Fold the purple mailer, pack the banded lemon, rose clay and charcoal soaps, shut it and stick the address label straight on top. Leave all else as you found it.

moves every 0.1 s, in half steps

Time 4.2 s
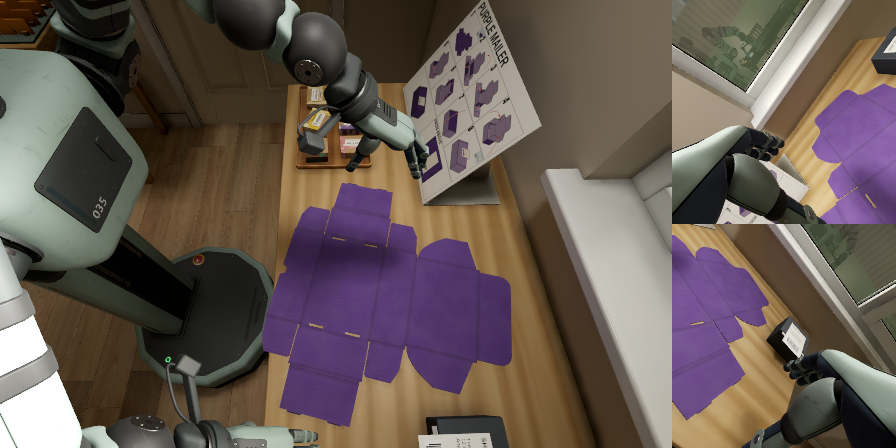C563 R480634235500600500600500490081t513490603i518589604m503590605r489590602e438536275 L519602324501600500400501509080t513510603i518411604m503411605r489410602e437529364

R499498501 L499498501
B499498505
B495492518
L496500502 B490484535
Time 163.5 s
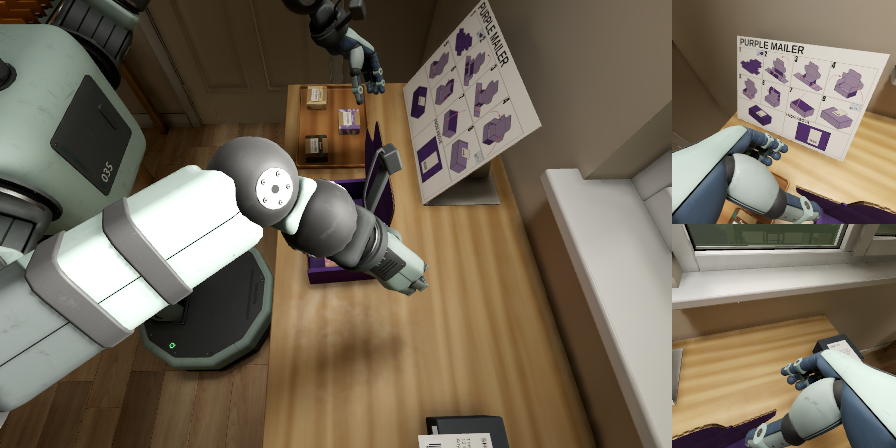C563 R523609293519579559567534434065t513504606i517582606m503580605r489581602e441552247 L516608374528578445444466424064t513496606i517419607m503419605r490418602e442550425

Rt500496499i500500499m500501500 Lt500507499i500499499m500499500
R500500500i500501499 Lm500499500
L499500499
Lt500505499
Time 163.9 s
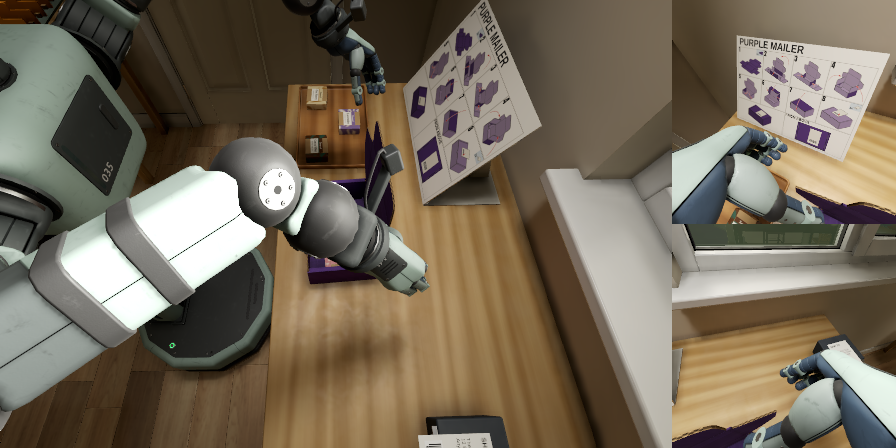C563 R523609293519579559567534434070t512498604i517580607m503581605r489581602e441552247 L516609374528578445445466424070t513502605i517419606m503419605r490418602e442550425

hold
Rt500506501i500505499m500499500
Rt501514501i500501500m500496500
R502518513t500499500i500504499m500501500 L502518486
R505552538i500501499m500501500 L513552460
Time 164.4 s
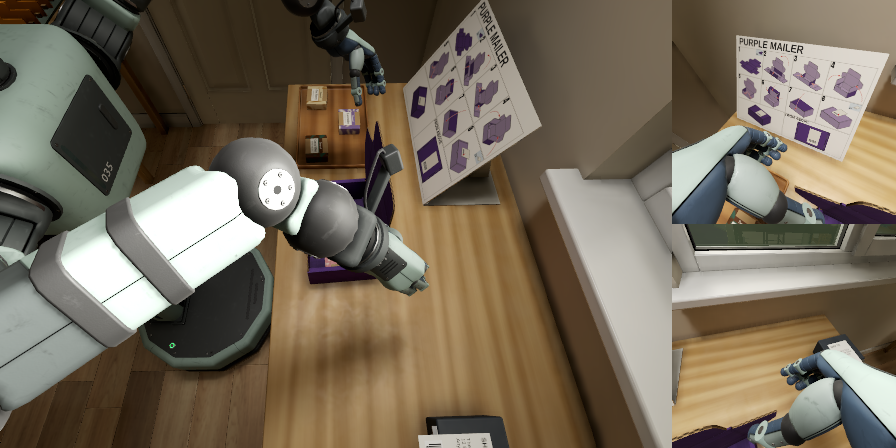C563 R523610294519579559567534434062t513505605i517582607m503579605r489581602e442553247 L517610373528578445445466424070t513502605i517419606m503419605r490418602e443551424

R509574552i500501499m500502500 L521572446
R510574551 L522570447
R505554538 L513552460
R499532524 L505534474
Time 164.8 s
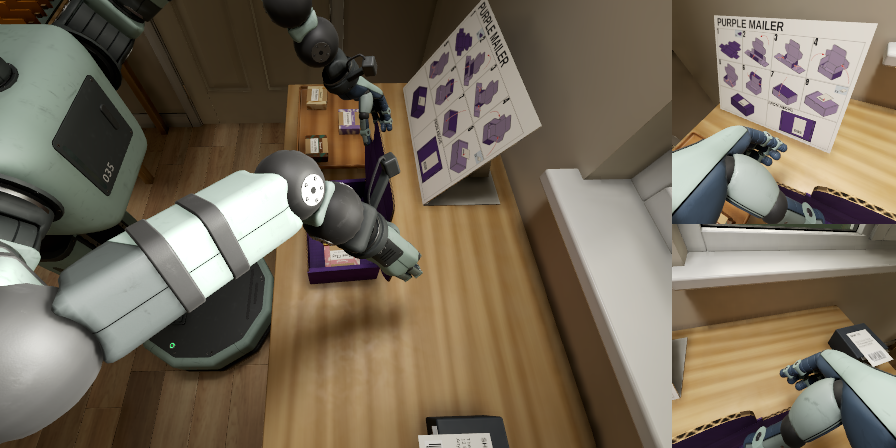C563 R526625304518579559567534434070t512498605i517579607m503581605r489581602e449558253 L521624362528579445445466424070t513502605i517419606m503419605r490418602e452556415

R495512511499508501500t500501500i501507498m500499500r500498500 L498516487501496501500t500498500i500502500m500502500r500502500
R493504504497516509500t501512501i500501500m500496500 L496506496500486506500t500493501i500503501
R494500500498522511500t500501500i500506498m500499500r500500499 L496500502500480511500t500500499i500500499m500501500
R496500499498524514500t500501500i500502499m500498500r500498500 L496500502500476514500t500499500i500502500m500502500r500502500
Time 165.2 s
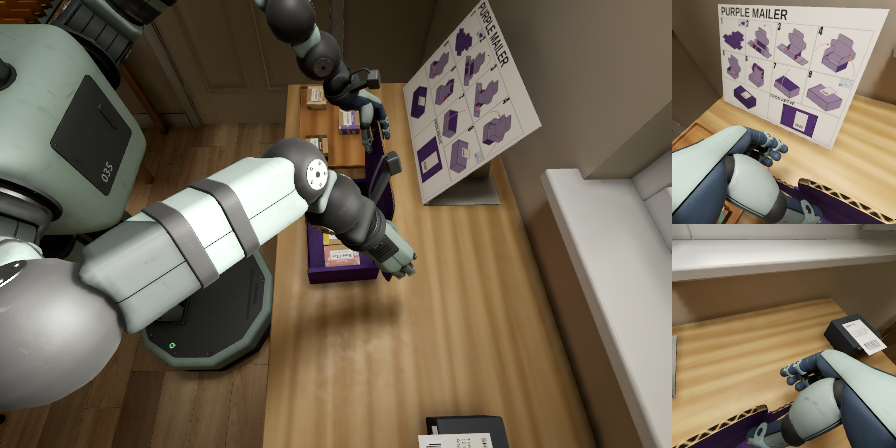C563 R525627305520580556558536427063t513504605i517581607m503578605r490580602e452557258 L521626361529580447453464420065t513498605i517421606m503421605r490420602e454557410

R496500499498524514500t500497499i500498499 L494498500500476514500t500490500i500505500m500504500r500502500
R493498499498524514500t500503500i500498500m500498500 L492498500500476514500t500499500i500501500m500501500e504494460
R490498499499526516500t501521499i500495501m500493500r500497500 L490498502499474516500t500498500m500501500r500502500e500486453
R487500499499528518500t503538494i500486501m500488499r500495500 L487500502499470518500t501492500i500504500m500503500e497482448
